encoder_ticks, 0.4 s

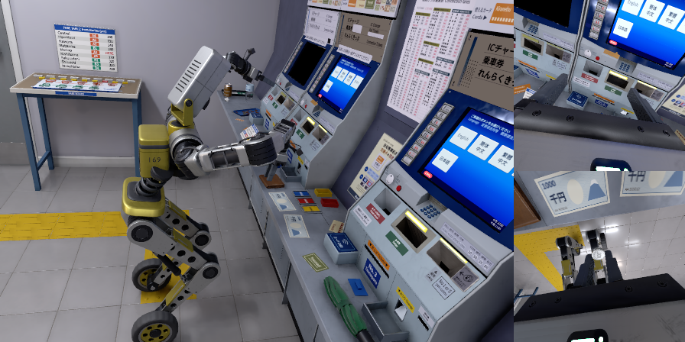R joints 127 45 -114 108 -55 93 -124, 366 -191 142, -21 0 -98, 0 -100 0, 22. L joints 144 54 -94 111 75 -88 63, 468 252 423, 89 16 -42, 17 -98 0, 110. Torso joints 238. Base. Camera -116 -1347 778, 31 84 -44, 95 -29 11
3492,2560,748,3272,1423,3102,637,22,3685,2660,977,3314,2897,1044,2769,110,238,0,0,2048

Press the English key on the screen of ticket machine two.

3493,2560,748,3273,1423,3102,638,18,3686,2661,977,3316,2897,1044,2770,110,238,45,-3,1950
